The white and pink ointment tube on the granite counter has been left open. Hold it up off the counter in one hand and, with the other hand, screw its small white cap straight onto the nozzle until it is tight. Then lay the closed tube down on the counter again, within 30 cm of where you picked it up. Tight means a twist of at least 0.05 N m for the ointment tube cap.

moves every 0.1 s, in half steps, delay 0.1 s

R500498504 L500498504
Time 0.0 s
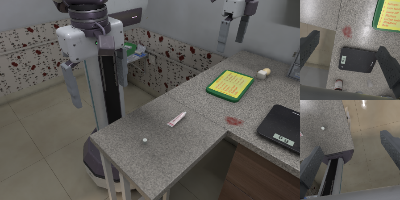C536 R473565345500600500428500431104e422484379 L563565413500600500573500569104e554484474

R498498504
R495496502
R488492497498502499500 L498500504
R481488493
R471484491497504496500
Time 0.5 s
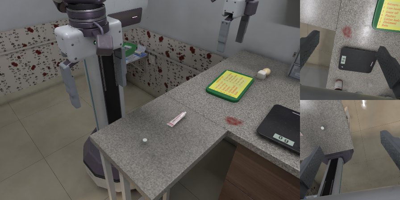C536 R472564344500600500427500431104e422484379 L563565413500600500572500569104e554484474

R463480489498504495500e472490509
R455478488496504494500e465488513
R449476487496506494500e461490513
R442478486496506494500e454494514
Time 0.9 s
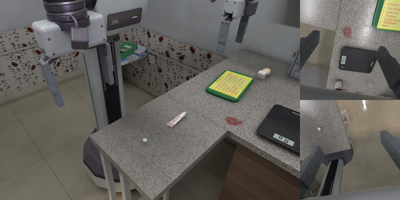C536 R463560341504600498425502434104e411482382 L563565413500600500573500569104e554484474

R437480488497506492500e449496514
R432482490498506490500e441500517
R428484493499506488500e436504519
R427490496500506487500e432510519
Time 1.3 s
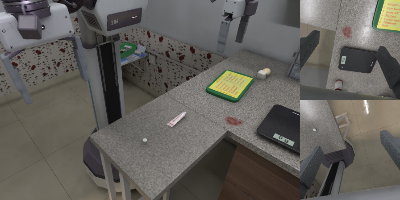C536 R452557338510599496423505437104e401481385 L563565413500600500573500569104e554484474

R428498502502504486500e431516521
R432506508503504484500e431524521
R437514512504502482500e428532522
R446522517505500480500e429542520
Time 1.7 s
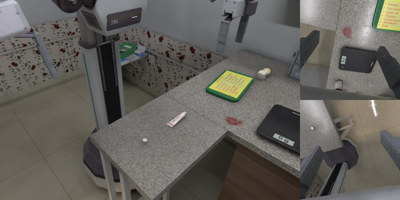C536 R437557337521598497422515439104e385485389 L563565413500600500573500569104e554484474

R459532523507496477500e432550517
R472540527507494475500e439558513
R488544530506490474500e447564510
R504552535506486474500e454576503
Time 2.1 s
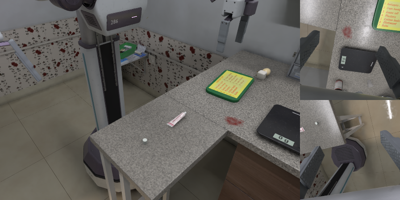C536 R427564341539592503428533439104e367499394 L563565413500600500573500569104e554484474

R513566537503476475500e464584496
R524580538496462476500e477592487
R541592544489450477500e490598480
R559592550485444480500e507596470
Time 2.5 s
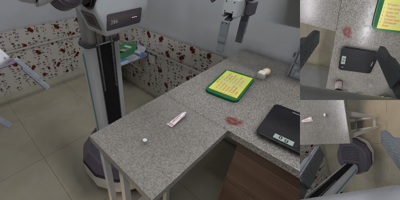C536 R431580348554583513451544425104e361518393 L563565413500600500573500569104e554484474

R576586555483440479500e524594463
R591578560480434477500e537596460
R601564563475430477500e552584456
R608550566471426477500e568572450
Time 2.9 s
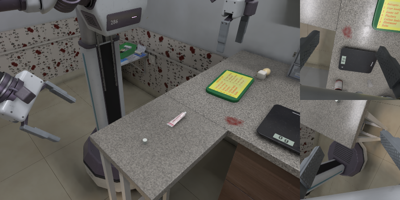C536 R445596358558577526489539409104e365532387 L563565413500600500573500569104e554484474

R608538566469424477500e577550448
R605530569468424478500e586536450
R599520566464422479500e592522450
R587514563463422480500e595506454
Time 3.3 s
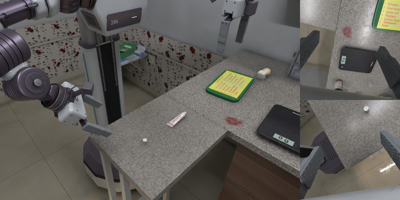C536 R470605373551576542551512415104e384544375 L563565413500600500572500569104e554484474

R577508556462422482500e596490459
R566502548463426485500e593476466
R553498542462426487500e594466469
R542496533461428488500e589458475
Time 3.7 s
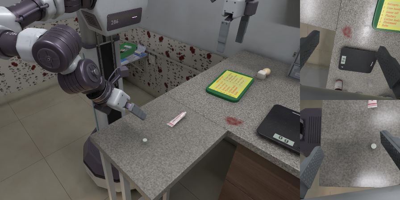C536 R484607383538581545586488450104e399542368 L563565413500600500573500569104e554484474

R534494522462430491500e586450481
R525494514463434494500e578444488
R515492505464438496500e574440497
R509490495467444500500e566440500
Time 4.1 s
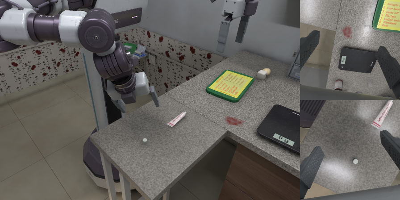C536 R492607387520591535596475510104e419528365 L563565413500600500573500569104e554484474

R503486488468450503500e562442505
R501484485470454503500e556444508
R497486483471458504500e548448511
R496484480476464504500e540446514
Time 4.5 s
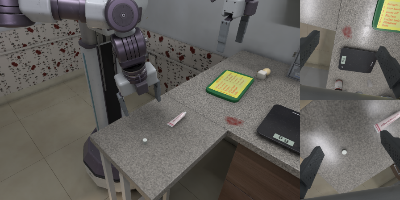C536 R493605385510597521587481545104e427519365 L563565413500600500573500569104e554484474

R497482479478468505500e535452514
R496482480481472507500e532462513
R494484484484478506500e528472511
R495488487487484505500e518476508
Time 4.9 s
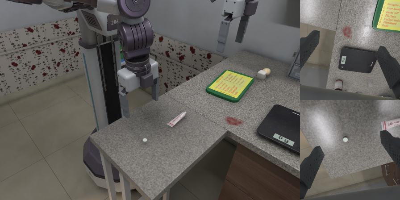C536 R492602380503600507574493567104e434509368 L563565413500600500573500569104e554484474

R495490491492488503500e516484508
R495494496495492502500e511490505
hold
hold
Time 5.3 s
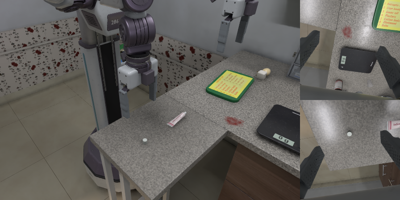C536 R491600378500600500567500574104e436505370 L563565413500600500573500569104e554484474

R501498503
hold
R502502501500500500460 L490504502500504500460
R506510496500500500460 L465518499500516500460
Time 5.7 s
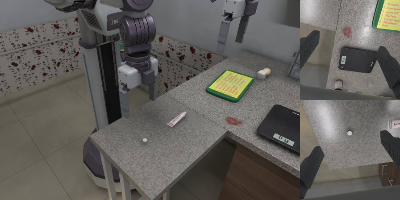C536 R491600377500600500567500574103e436505370 L562565412500600500573500568102e554484474

R511518492500500500460 L437536493500530500460
R511524490500500500460 L421554489500548500460
R511532490500500500460 L415566489500564500460
R510538489500502500460 L419574489497576501460e485526466
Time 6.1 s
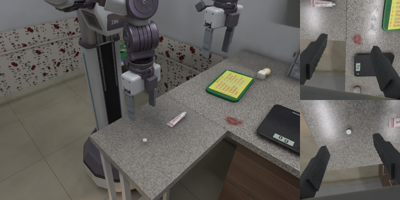C536 R493604375500600500567500574074e438507369 L549574410500600501588499547072e553486471

R511540492500502500463 L427580490499584502465
R510542493498500499500 L436586494499586502500
R506542496 L447590495499584502500
R505542498 L458600496498584499500
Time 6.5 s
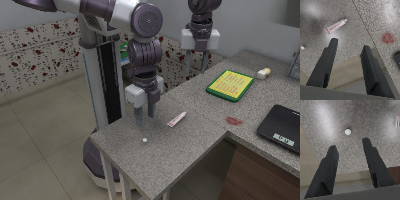C536 R495613373500600500567500574038e442513368 L535591408500600500599500489036e550492464

R504538500500500500500 L466604497498578499500e480552458
R502534501 L474606499499570502500
R502526501 L485596499499556502500e495568469
R501522503 L493580501498538499500e506572478
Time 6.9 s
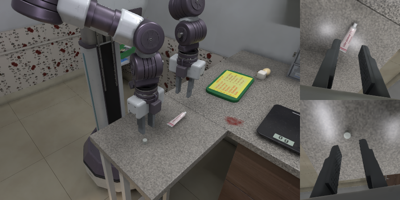C536 R496622372500600501567500574032e444518368 L528613407500600501579501439032e546503455

R501516503 L496558503498522499500e509562486
R498508504 L498526504498510499500
hold
hold
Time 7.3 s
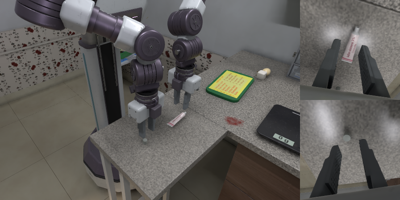C536 R496625372500600500567500574032e445521368 L528623407500600500569500428032e548514452

hold
L501500503
hold
R503496504
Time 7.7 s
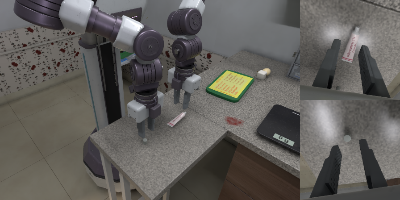C536 R496625372500600500567500574032e445521368 L527623407500600500569500428032e548514453

R502496505
hold
hold
hold
R494518499 L503518495e501530494
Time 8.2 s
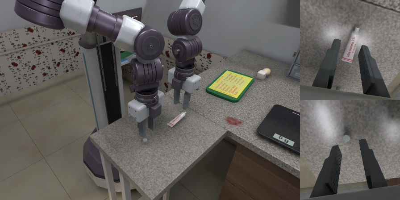C536 R496624373500600500567500574032e445521368 L527623407500600500569500428032e548514452

R488536497 L506538487500498500500e499554488
R490546498 L504550491e497558488
R496542500 L502546496e501550494
R498532504498500499500 L501536503e502546496
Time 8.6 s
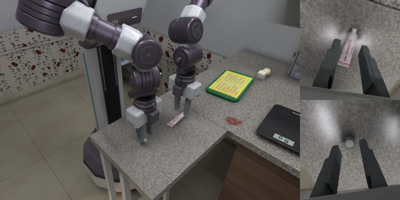C536 R495631372500600500567500574032e445525367 L528630404500600500570500429032e548522451

R498520504 L501524503e505534498
R500508504 L499510502
L500504504500500500500
hold
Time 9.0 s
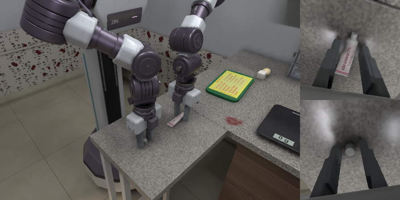C536 R494636372500600500567500574032e446528367 L528636404500600500570500429032e548529451

hold
L499498502
hold
R499498502500500500478 L499498502500500500483
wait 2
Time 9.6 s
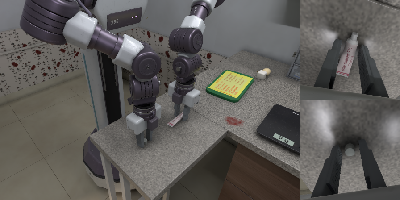C536 R494636372500600500567500574023e446528367 L528636404500600500570500429022e548529451

hold
hold
hold
hold
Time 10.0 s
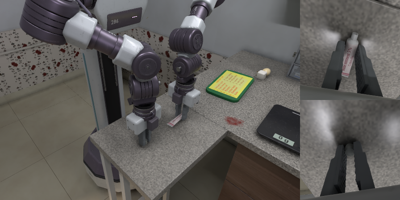C536 R494636372500600500567500574014e446528367 L528636404500600500570500429019e548529451

hold
hold
L500498504
L499496506
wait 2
L501498503
hold
R501494503 L501494503
R501474503 L499472502496506500500
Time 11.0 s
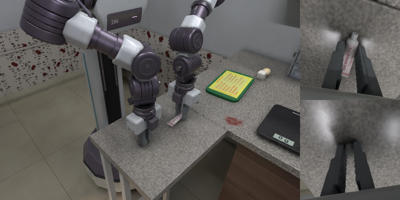C536 R494636372500600500567500574014e446528367 L528636405500600500570500429019e548529451

R500450504 L496450500488516501500
R499424506500494500500 L494440495478536501500
R501410507500484500500e497442507 L491444491469552501500
R503406508499468502500e495430511 L490452489461560497500
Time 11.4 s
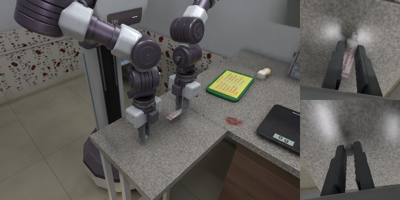C536 R495627372501600500566500575014e443523367 L528628404499600492560494420019e553522454

R506406511499454502500 L490460489460562492500
R505412513499442502500 L488464488459562488500e537478539
R507420514502436501500 L486466487458562485500e535484538
R506434516502434501500 L486468487457560480500e534496536
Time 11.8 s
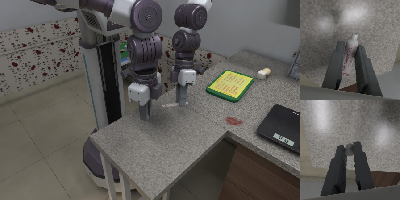C536 R496608374500600499540501592014e442508370 L526619401495594466520468407019e561515463

R508444517500434500500 L485470489456556477500e536508537
R509454518499434502500 L485472489455554472500e535522534
R509460518499434502500 L484474488455552468500e543548540
R509464518500434500500 L483474490455548464500e543564540
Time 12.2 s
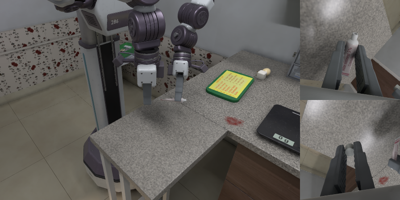C536 R497596377500600500493500600014e442499373 L523613398491581442475441423019e568515470

R509468519500434500500 L483474490453546463500e541566544
R507474519500436500500 L478476490452544460500e537580544
R507480519500438500500e508492506 L478478490453538458500e534604549
R509484519502438501500e515486511 L480478491453534454500
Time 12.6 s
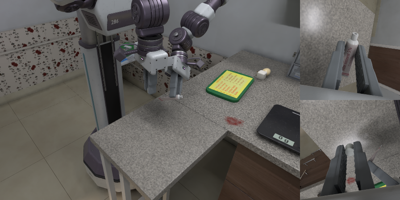C536 R499589380500600499448501585014e443493376 L519608395487561422437434459019e576528479

R510486520502438501500 L478478490454530452500
R510490520500436500500 L476480489452526451500
R510492522500436500500 L474480490450524450500
R511496523500436500500 L471482491451520448500e474626528
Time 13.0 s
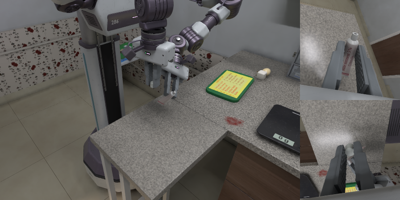C536 R501587384500600500412500548014e446490379 L514603392485536408410457497019e577555486

R512500526500436500500 L468484489451514448500e463618518
R513508528500438500500 L468488492457508455500
R515512529500442500500 L468490494466506464500
R513518528500456500500 L476494495480504477500
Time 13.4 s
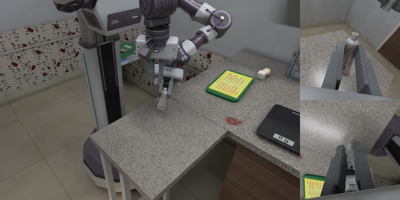C536 R504588389500600500400500505014e450489381 L508601390485512402401492514019e570574488

R512520526500472500500
R509514519500488500500
hold
hold
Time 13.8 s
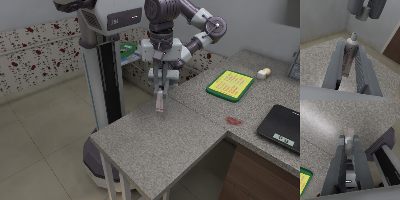C536 R506591393499600500401499487014e454490381 L506600390485508401401500515019e568576488

hold
hold
hold
R497500501 L497500501
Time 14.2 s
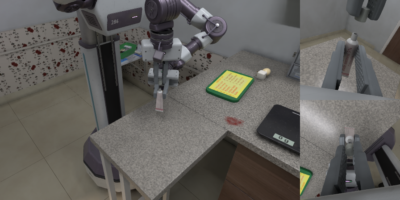C536 R506591394500600500401500487014e454490381 L506600390484508402401500516019e568576488

hold
hold
hold
R499500502
R499504502
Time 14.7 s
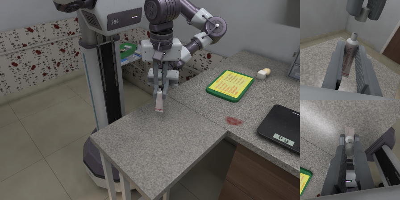C536 R506591393500600500401500487014e454490381 L506601389484508402401500516019e568576488

R498508504
R500510504
R500510504
R500510504500498500500
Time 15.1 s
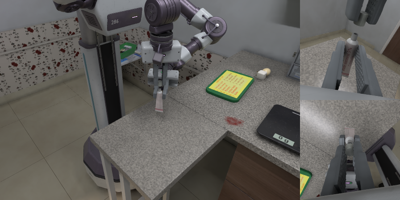C536 R506593394500600500401500487014e454491381 L506601389484508402401500516019e568576488

R498512504
R499512502
R499510502
R499510502
